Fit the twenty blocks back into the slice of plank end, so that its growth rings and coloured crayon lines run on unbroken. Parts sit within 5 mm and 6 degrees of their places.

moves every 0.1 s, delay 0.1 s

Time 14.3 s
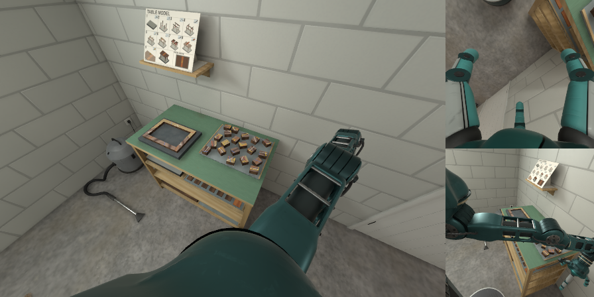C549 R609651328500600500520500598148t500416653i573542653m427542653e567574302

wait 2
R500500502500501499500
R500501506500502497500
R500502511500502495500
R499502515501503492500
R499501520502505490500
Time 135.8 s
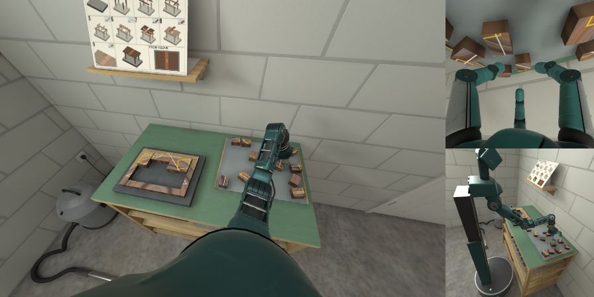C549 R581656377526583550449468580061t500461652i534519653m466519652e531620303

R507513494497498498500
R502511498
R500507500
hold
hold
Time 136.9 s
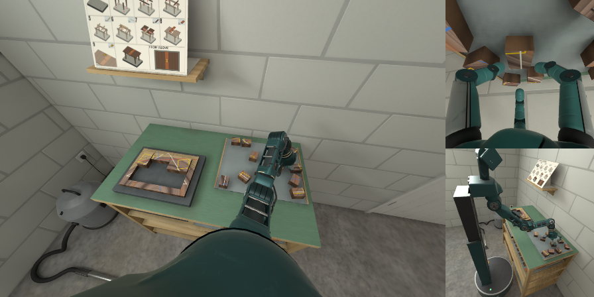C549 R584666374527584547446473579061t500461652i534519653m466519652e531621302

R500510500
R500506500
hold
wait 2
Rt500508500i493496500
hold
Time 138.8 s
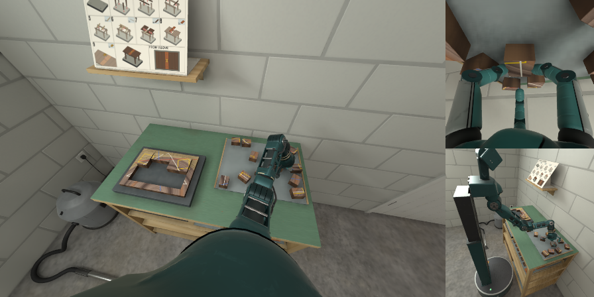C549 R585665374527584547446473579052t500468653i528516652m466519652e531621302

R497472501499499500500
R489473505499497500500
R480479510498494500500
R466482516498491500500
R454482521497487500500
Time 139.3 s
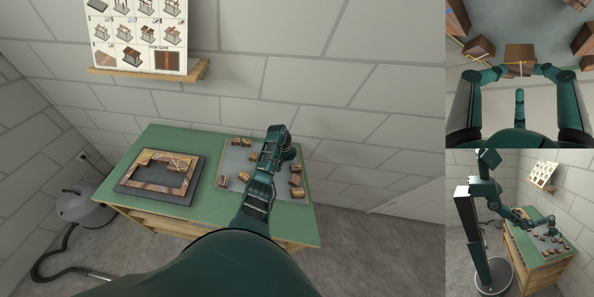C549 R577653378523585547440474575052t500468653i528516652m466519652e529619305

R442483521496484500500
R436485520496482501500
R432489517496481501500
R432492514496480501500
R431495511495480501500
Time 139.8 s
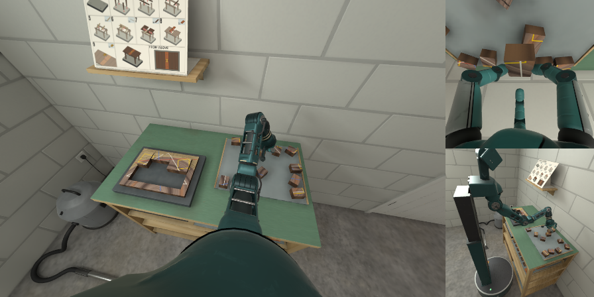C549 R544647387508588546419479555052t500468653i528516652m466519652e515617310

R431497508495480501500
R430499505496480501500
R429500503496479502500
R429501499496479502500
R430501497497480502500
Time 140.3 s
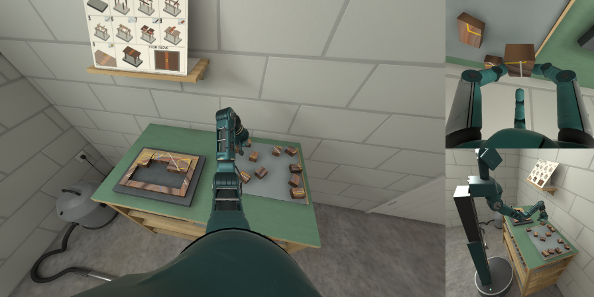C549 R511646390492592539406480528052t500468653i528516652m466519652e500617311

R431502494497480501500
R430501492498480501500
R430501489498480502500
R430501487498481502500
R432501486499481502500
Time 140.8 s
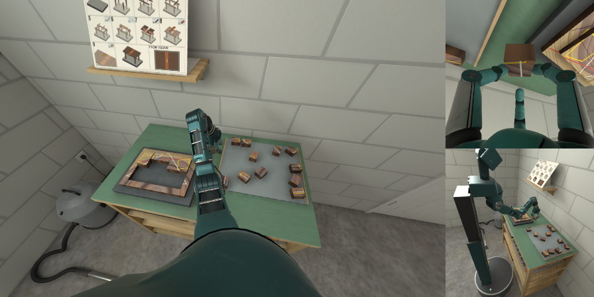C549 R472647385477593529403479492052t500468653i528516652m466519652e485617309

R432500484500481502500
R432500481501481503500
R432500479501481503500
R433501477502481503500
R434500477503482503500
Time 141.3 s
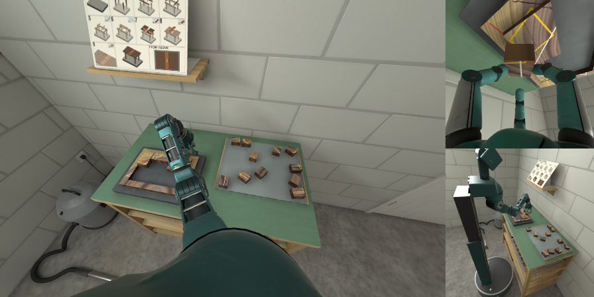C549 R436648375465591521412476460052t500468653i528516652m466519652e471616303

R435501474503483504500
R436500472503483504500
R437501470503483505500
R438501469504483505500
R445502470504485505500
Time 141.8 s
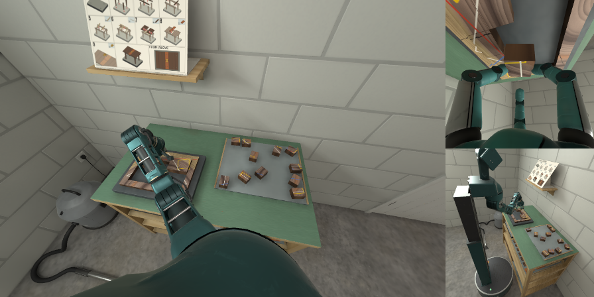C549 R406648362455588514428473436052t500468653i528516652m466519652e459616295

R453502472503488505500
R466504479502491504500
R478506486502494503500
R490508493
R497508497
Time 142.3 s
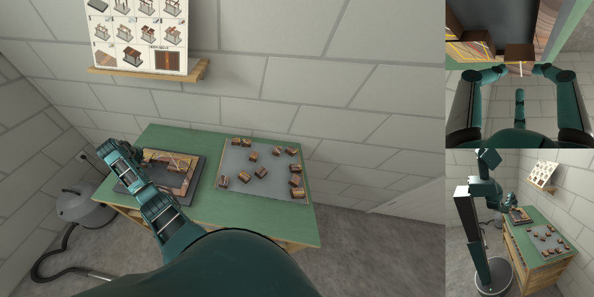C549 R387651351447585510442473423052t500468653i528516652m466519652e454617289

R500505500
hold
hold
hold
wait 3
R500501501501499499500
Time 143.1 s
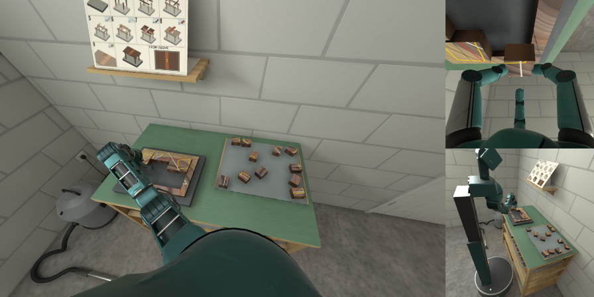C549 R387652351447584510442473423052t500468653i528516652m466519652e454617289

R500504501
R499509501
R500514500
R500517500
R501518500
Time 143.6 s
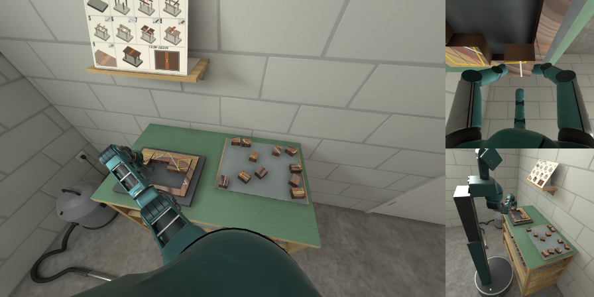C549 R386657351448585510442474423052t500468653i528516652m466519652e454618289

R499513499
R498508499
R497504498
R498502498
hold
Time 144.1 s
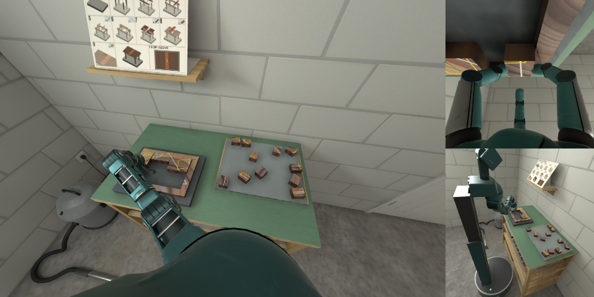C549 R386662351448585510442474423052t500468653i528516652m466519652e454618288

R499500499
hold
hold
Rt500490500i509505500
Rt500485500
Rt500485499i510506500
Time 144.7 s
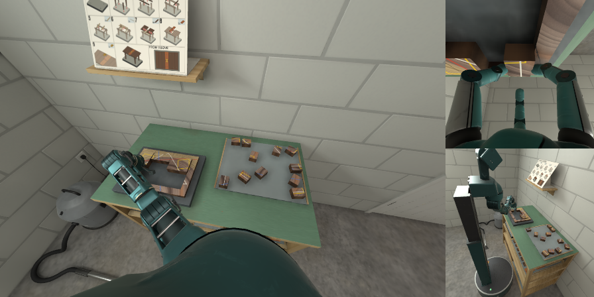C549 R385662350448585510442474423057t500463653i530517652m466519652e454618288

Rt500492499i508504500
Rt500501500i503502500
Rt500505500i500500501
Ri499499500
hold
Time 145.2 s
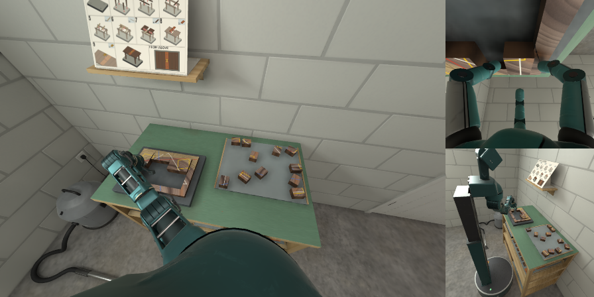C549 R385662350448585510442474423068t500456652i538522653m466519652e454618288

hold
hold
R500496500e500496500
R500488500e500489500
R500480500e500481500
R501474500e500477500
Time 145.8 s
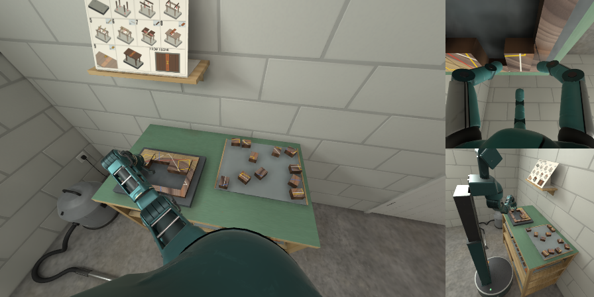C549 R385661350448585510442474423066t500457652i537521652m466519652e454618288

R501472500e499476500
R501475500e499477500
R500478500e499478500
R500480500e500479500
R500479500e500479500
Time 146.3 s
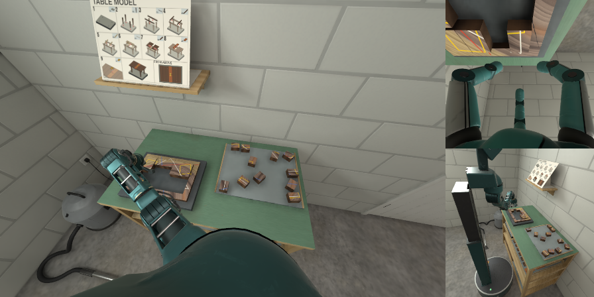C549 R385660351448585510442474423066t500457652i537521652m466519652e454619288

R500479500e500478500
R500481500e500478499
R500486500e500480499
R500493499
hold
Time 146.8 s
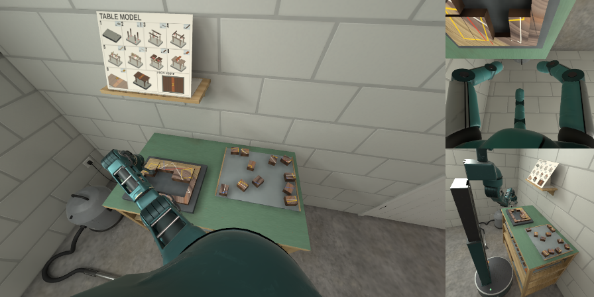C549 R385662351448585510442474423066t500457652i537521652m466519652e454618288

R500500500
hold
hold
R506501501499500499500t500498500i502501500m494503500
R512503503498501497500t500497500i503502500
R524506507495503495500
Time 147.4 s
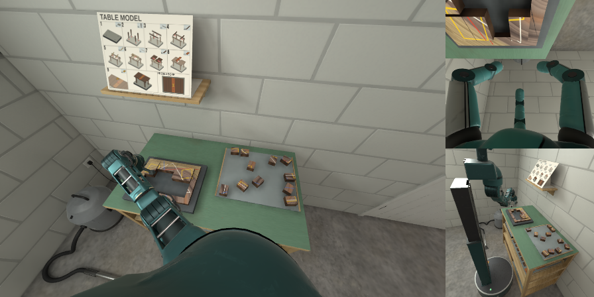C549 R387662351450586509442474423071t500456652i538522652m463521652e455618289

R535509510493504493500
R548511513491505491500
R557513514489505490500
R562512513488506491500
R564512511487507491500
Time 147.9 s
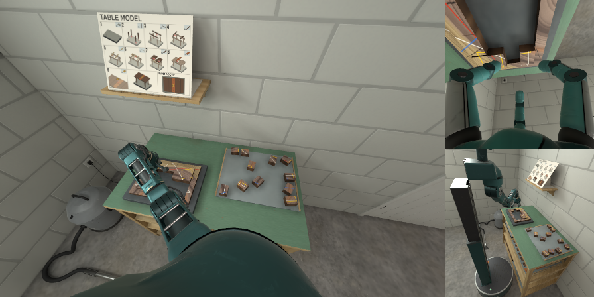C549 R409668356462592500432472432075t500454652i540523652m461523652e463619295

R565510510488508491500
R565509509488508491500
R566508508489509492500
R566508507490509493500
R567507505491510494500
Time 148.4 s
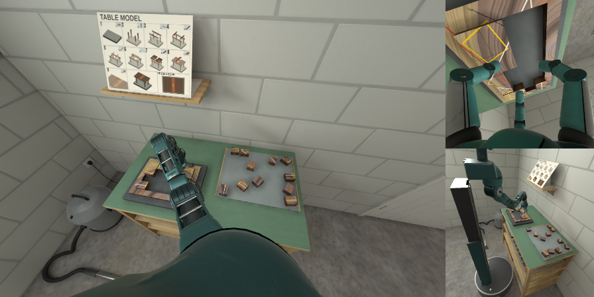C549 R443672360473595485419470449075t500454652i540523652m461523652e476620302

R567507504491511494500
R567506502492512494500
R567505501492512494500
R567505499493513495500
R566505497494514495500
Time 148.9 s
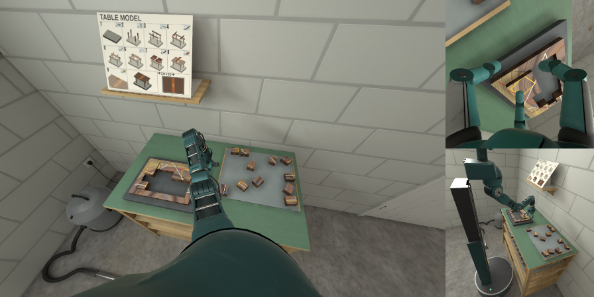C549 R480676361478594475408472474075t500454652i540523652m461523652e491621307

R567506494494516495500
R566507491495517495500
R565508487495518496500
R562509484495519496500
R554508483496518496500
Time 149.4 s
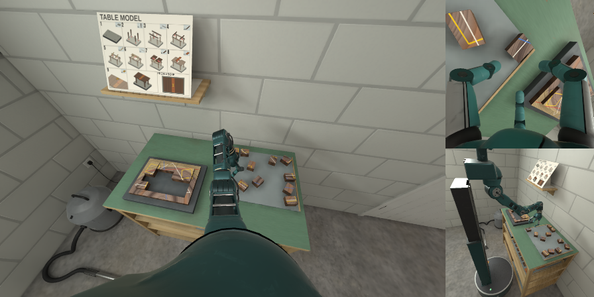C549 R511679357477594473403477502075t500454652i540523652m461523652e507623307

R543509484497516496500
R529511487497512497500
R518513491498508498500
R508512496
R502510499
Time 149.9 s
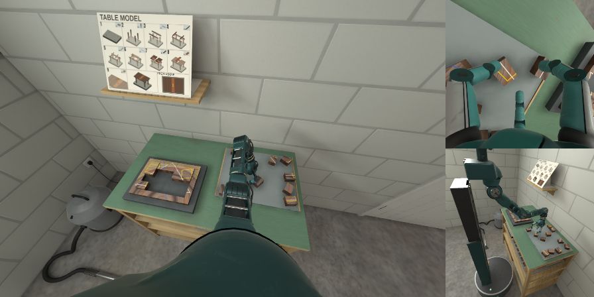C549 R528685350475593474405482525075t500454652i540523652m461523652e514624305

R500506500
hold
R500500500
hold
hold
R500507501
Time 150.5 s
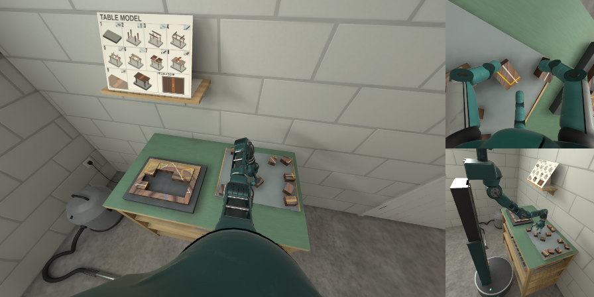C549 R528687350476593474405482525075t500454652i540523652m461523652e514624305

R500513501
R500516501
R500514501
R500510500
R500505500
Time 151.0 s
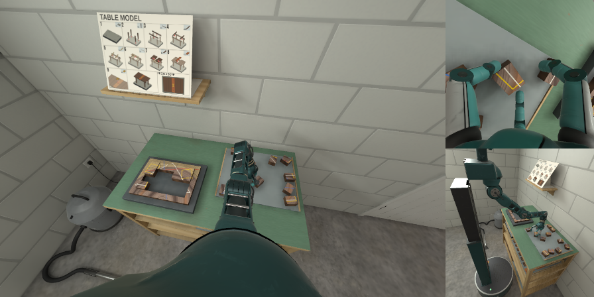C549 R528694350476593474405482525075t500454652i540523652m461523652e514622306

hold
hold
hold
Rt500507500m506497500
hold
hold
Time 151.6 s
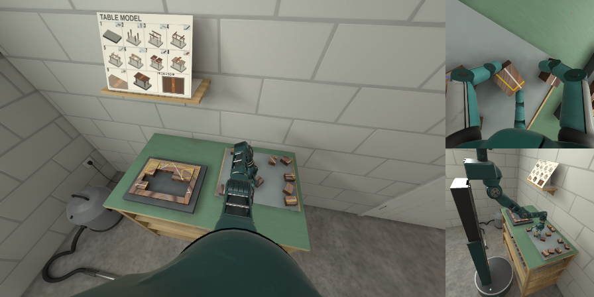C549 R528694351476593474405482525068t500459652i540523652m465520652e514622307

Rt500504500
Rt500505500m504498500
Rt500506500m505497500
Rt500506500m507496499
Rt500506500m509495499
Rt500506499m510494498
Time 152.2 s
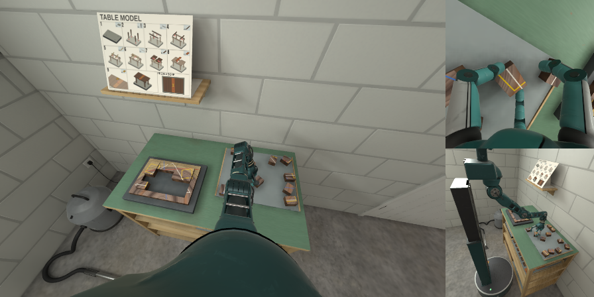C549 R528694351476593474405482525067t500461653i540523652m465520653e514622307

Rm511493497
hold
hold
R500494500
R500486500
R500477500
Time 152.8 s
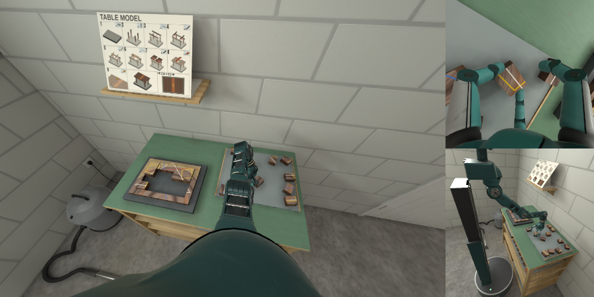C549 R528691351476593474405482525066t500461653i540523652m466520653e514623306

R499473501
R497474508503500500500
R492478517507501500500
R485480528513503500500
R478479536518506500500
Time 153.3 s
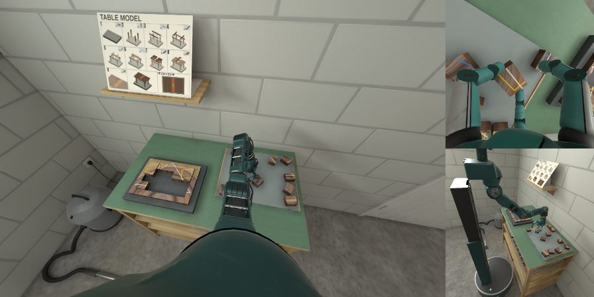C549 R524678359476596487405479525066t500461653i540523652m466520653e513623306

R469480542522510501500
R461481543525515503500
R452485539525523507500
R447491531524530511500
R445496521520535515500
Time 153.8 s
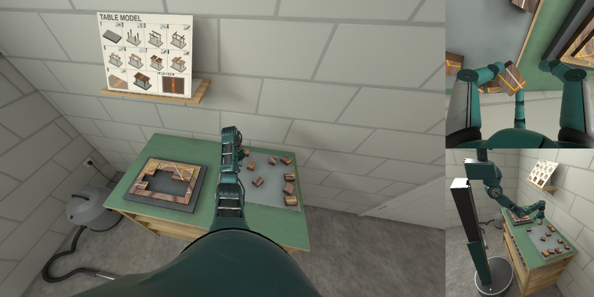C549 R504671379472591532419460542066t500461653i540523652m466520653e505626303

R446499511517538518500
R449501502512539520500
R452502495507540521500
R456501488503539521500
R459500482500539521500
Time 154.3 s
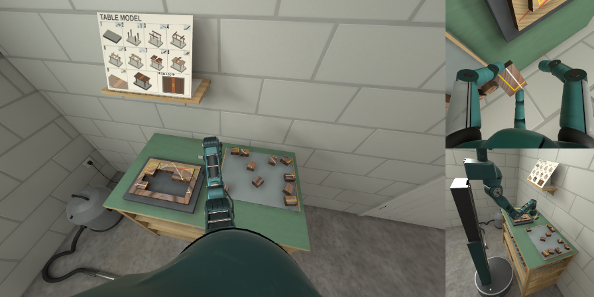C549 R478670380480573565477432569066t500460653i540523652m466520653e496634292

R461500477496539521500
R463499474494538521500
R464500469491538520500
R465501465489538520500
R465502460486539520500
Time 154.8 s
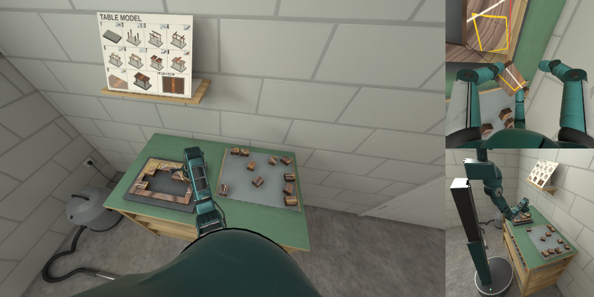C549 R458671364501579562555448565066t500460653i540523652m466520653e490639283

R467505457484538520500
R471506459484534518500
R476507463485529515500
R483508472488521510500
R489510481491513506500
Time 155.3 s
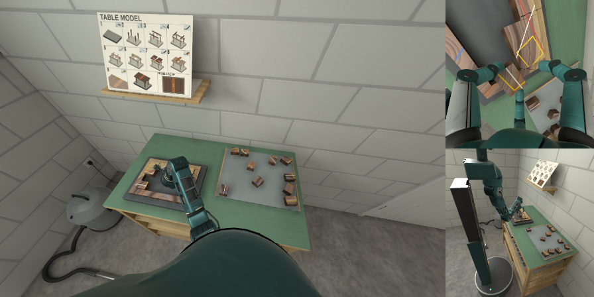C549 R446674346506592540590478537066t500460653i540523652m466520653e487642276

R495509490495507503500
R498508497
R500505500500500501500
hold
R501500500
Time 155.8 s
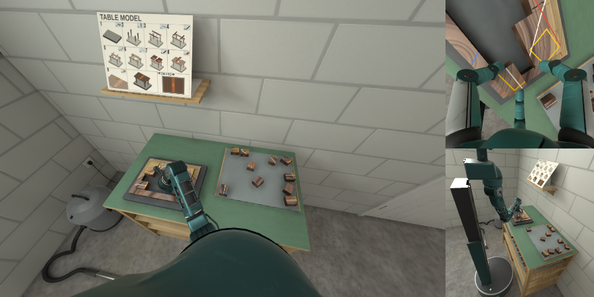C549 R444677344505593536593483533066t500460653i540523652m466520653e488642274

hold
hold
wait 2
R502502500500501500500
R503505499500502500500
R502510499500502500500
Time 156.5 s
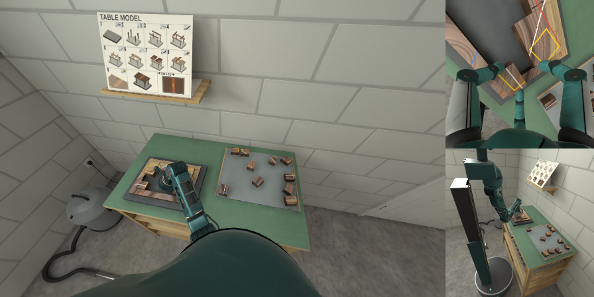C549 R445678344505593536593483532066t500460653i540523652m466520653e488643274

R501515500
R500518500
R500517500
R500513499
R501508498
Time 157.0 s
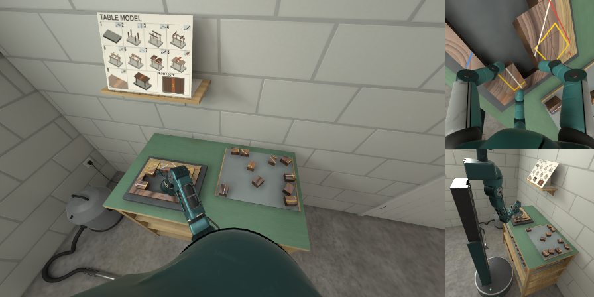C549 R445686344506593536594483531066t500460653i540523652m466520653e489644272

R502504497
R502501498
hold
R502501499
Rt500502498m500500499
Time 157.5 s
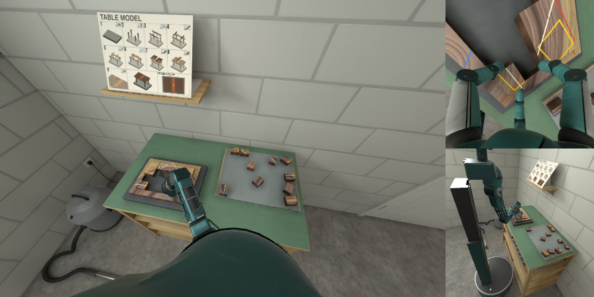C549 R446687343505593536594483531066t500460653i540523652m467519653e490644271

R501500499t500503497
Rt500490499m489506500
Rt500481499m487507500
Rt500475500m487508500
R500500500t500492500m495503500
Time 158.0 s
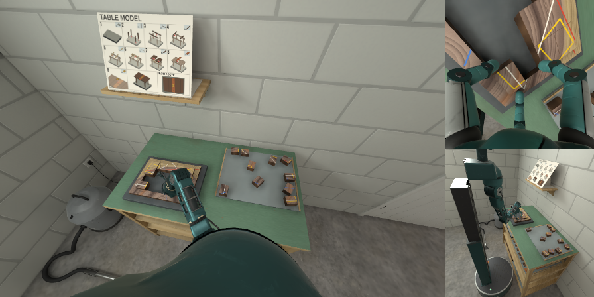C549 R446687343505593536594483531091t500439652i540523652m454527652e490644271

Rt500505501m501500500
Rt500511501m503498500
Rt500508500
Rm502499500
hold
